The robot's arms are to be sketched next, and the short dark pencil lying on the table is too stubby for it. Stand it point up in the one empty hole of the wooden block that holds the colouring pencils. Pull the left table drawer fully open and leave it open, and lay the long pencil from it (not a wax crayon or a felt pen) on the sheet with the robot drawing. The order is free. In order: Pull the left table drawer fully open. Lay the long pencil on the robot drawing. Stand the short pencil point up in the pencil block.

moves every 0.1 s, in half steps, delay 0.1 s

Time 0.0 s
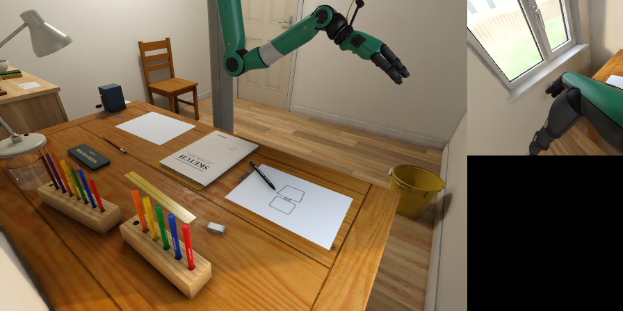C532 R626545456578562505502505400119t521486652i530630654m506630655

hold
Ri499500500m500498500
Ri497500500m500476498
Ri494500500m501446482
Ri493500499m502435454
Rm502455449
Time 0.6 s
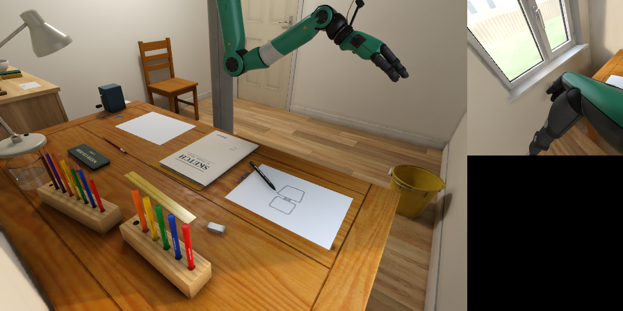C532 R626545456578562505502505400108t521486652i526630653m506600650

Rm502482466
hold
Rm500498492
Ri500499500m500499494
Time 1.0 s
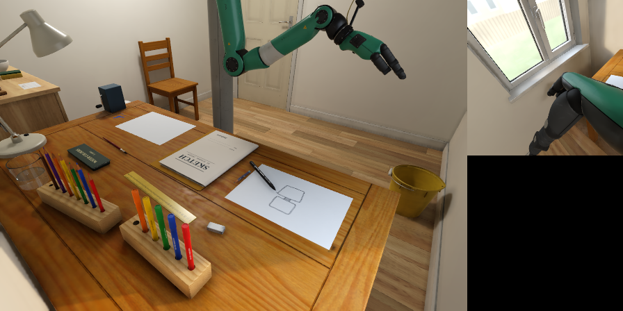C532 R626545456578562505502505400084t521486652i522626654m508555598

R496504500499498503500t500506501i500494500m500500496
R491510500496498509500t500511501i499489500
R480520501492494515500t500513501i500490499
R471530504487490523500t500513500i500490499
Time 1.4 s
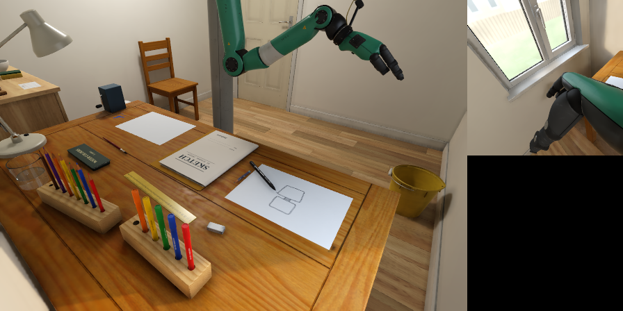C532 R625547456575566504503503400069t522495653i521615655m508554593

R462542505483488532500t500512500i500488496
R455550506481486537500t500511499i501487488
R453554505481486540500t501511494i503487482
R453556505479486541500t502512486i502495490
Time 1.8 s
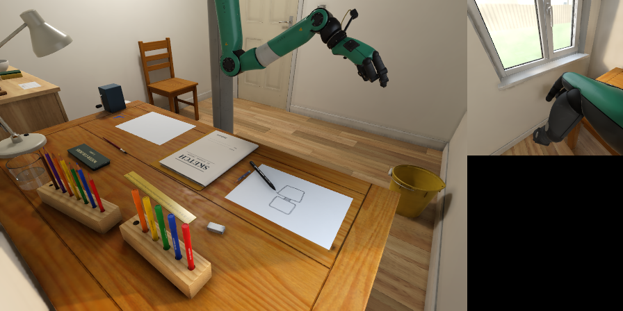C532 R615558457556583501513492401045t522511653i523597645m508554593

R454558507479486541500t502510483i501497493
R452556508479486541500t500504489
R452556508480484543500t500503496i499500500
R454556507480484543500t500505499i500496499m500500498
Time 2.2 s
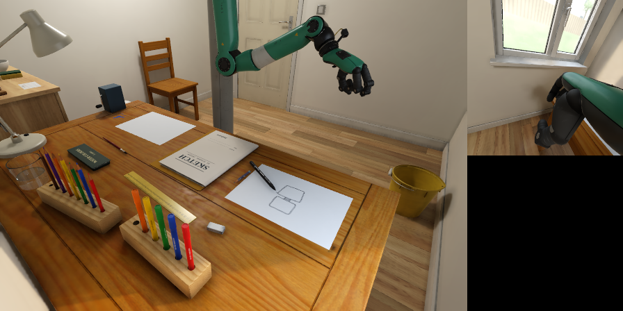C532 R603571458528595490529482406031t524522636i524592635m508554593

R454560507479486541500t500502497i500499499m500499500
R452560508479486541500t500502500i500497499m500500499
R452560508479486541500t501499498i500501500m500500501
R453560509481486540500i500501500
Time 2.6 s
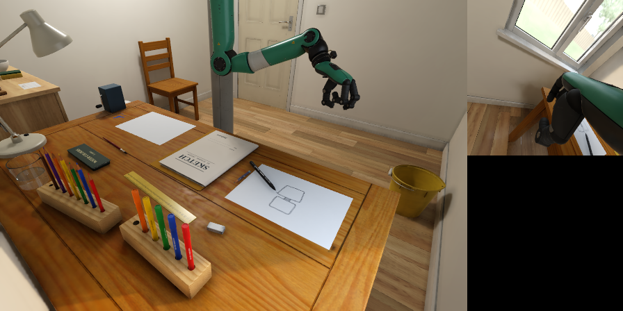C532 R590585459499597476546479414026t524526635i525590635m508554592

R453560509481484540500t500499499
R452562508479484541500
R450564509479486541500
R450562509481486540500
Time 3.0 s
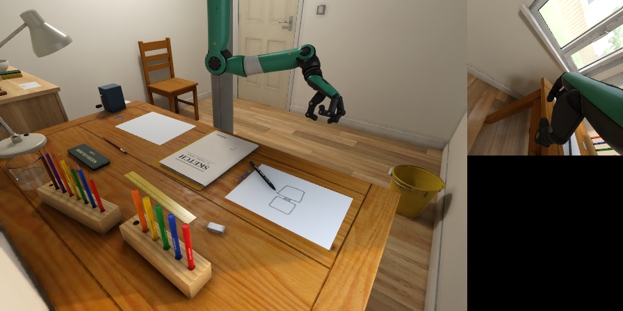C532 R580596460476589461560482422028t524525633i525591635m508554593

R450562509481486540500
R450564509479484541500
R454560507481486537500
R458554507483488532500
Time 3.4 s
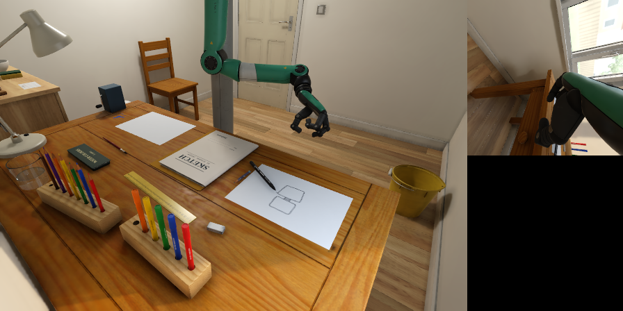C532 R566612461454567442574492433028t524525633i525591635m508554593

R469540505488490524500
R480526504493494517500
R488514502496498509500
hold
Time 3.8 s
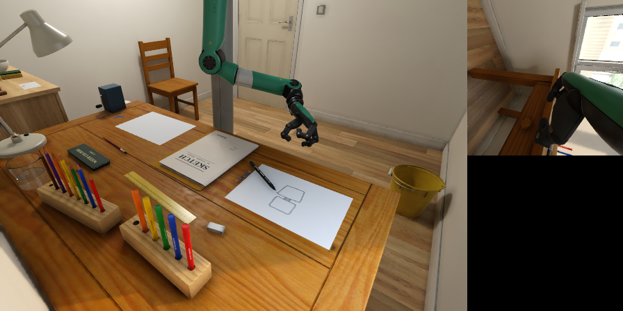C532 R560619461448553434579500438028t524525633i525591635m508554593

hold
R499500498500500500500
R494510494498500501500
R488522486496500505500
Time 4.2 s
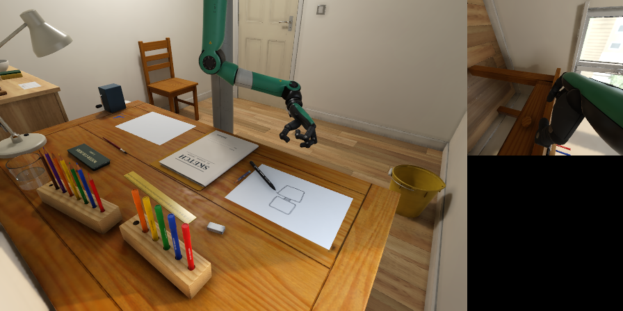C532 R559619461448553433579500438028t524525633i525591635m508554593

R475536475490500507500
R465550464487500509500
R458556455487500509500
R456554451489498508500
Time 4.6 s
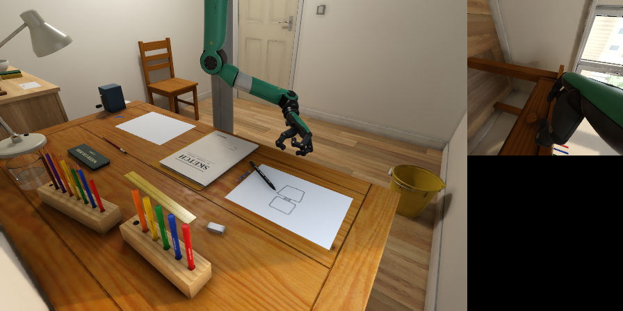C532 R553628454444544430578500438028t524525633i525591635m508554593

R458540455492498506500
R463526461496500505500
R473514467
R481506476
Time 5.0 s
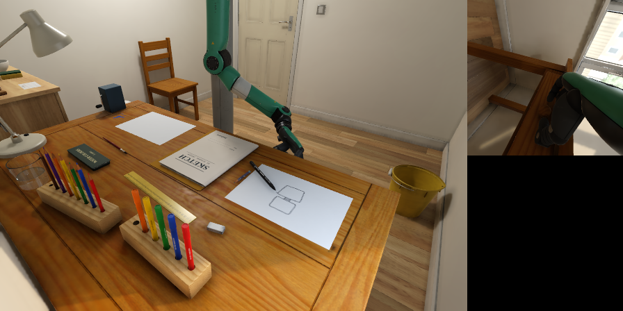C532 R544636444442537428578501438028t524525633i525591635m508554593

R487502484
R494500492
R496500497
hold
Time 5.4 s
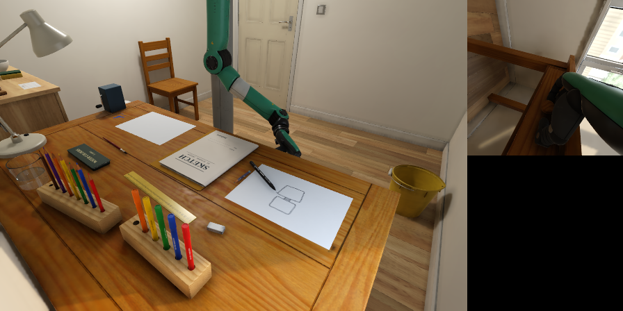C532 R542636441442538427578500438028t524525633i525591635m508554592

R497502499
hold
Rt500503500i500497500
Rt500505500i500495500
Rt500505500
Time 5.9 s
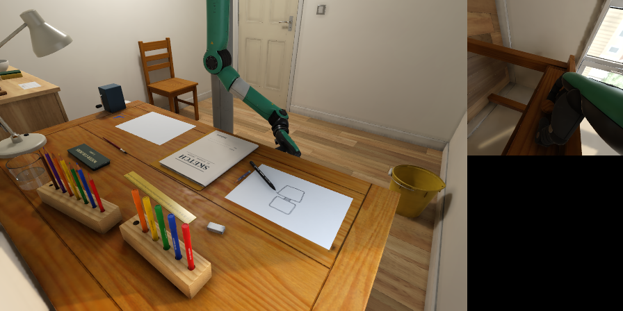C532 R542636441442538427578500438025t524526633i525589635m508554592

Rt500504500i501495500
Ri501495500
Rt500502500i501495500
Rt500502500i500501500
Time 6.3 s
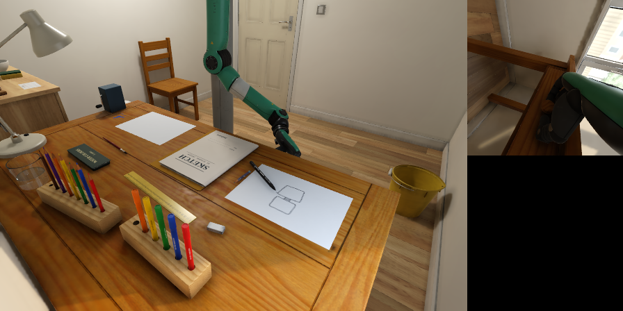C532 R542636441442538427578500438017t524531634i526584636m508554592

Rt500503500
Rt500503500
Rt500503500
Rt500503500
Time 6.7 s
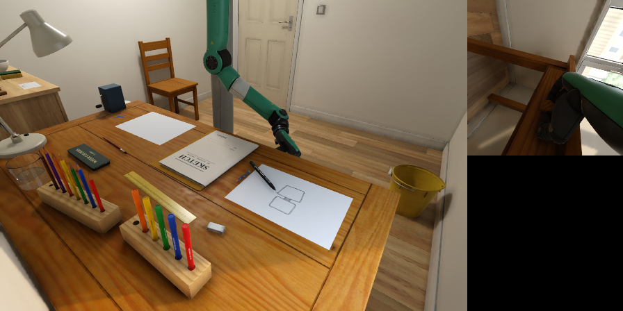C532 R542636441442538427578500438015t524534634i526585635m508554592

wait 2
Rt500499499i500497499
Rt500503498i500493498m500500497
Rt501508496i502490496m500500496
Ri502490496
Rt501508497i502490496m500500496
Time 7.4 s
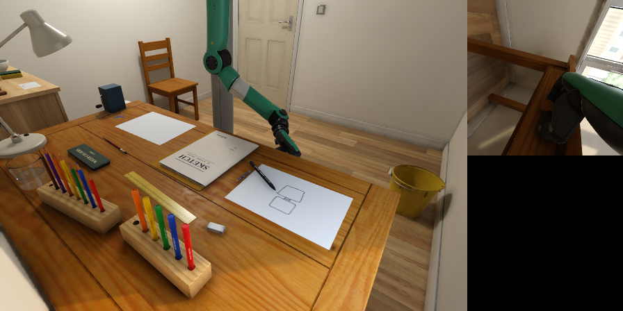C532 R542636441442538428578500438010t524538632i526582634m508554589

Rt501508498m500500496
Ri501492497m500500496
Rt501507498i501493498m500500496
Ri501492497m500500496
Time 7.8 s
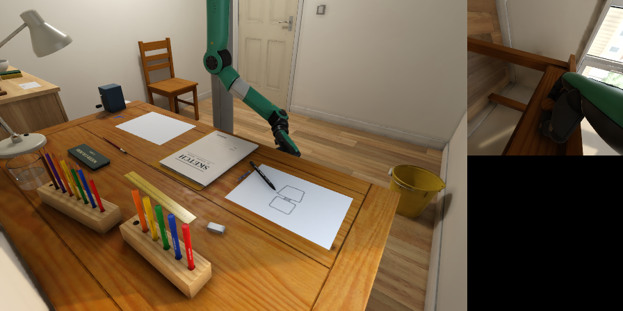C532 R541636441442538428578500438005t525541631i526578634m508554584

R504500503t501508497i502491497m500500496
R509500509m500501497
R518500520
R531500536500498500500t501509497i501490496
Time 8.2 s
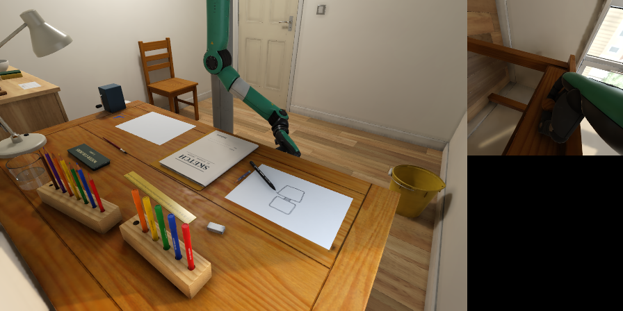C532 R542636442442538428578500438004t525542632i527578634m508555579

R542500553
R553500565
R559500573
R561500576
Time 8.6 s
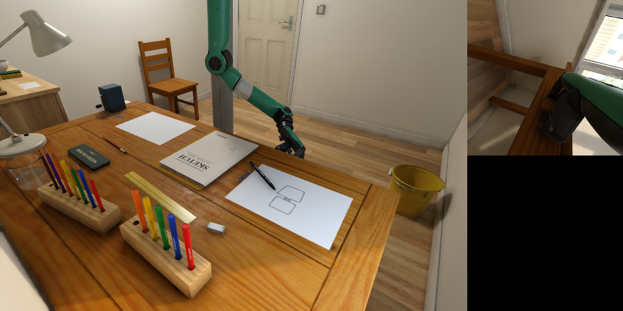C532 R552636454443537427579500438004t524542632i526578635m508556579

R561500576
R561500576
R561500576
R563500575
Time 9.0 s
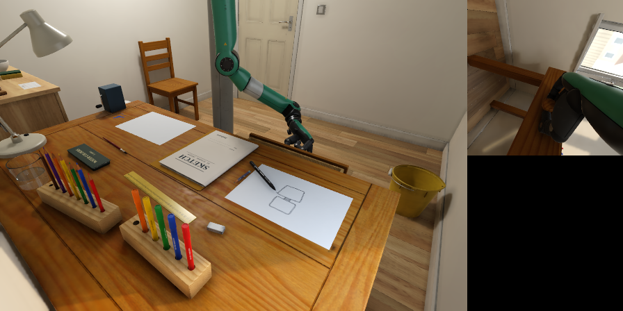C532 R563637469443537427579500439004t524543632i526578635m508556579

R563500575
R561500576
R560498574
R556498567
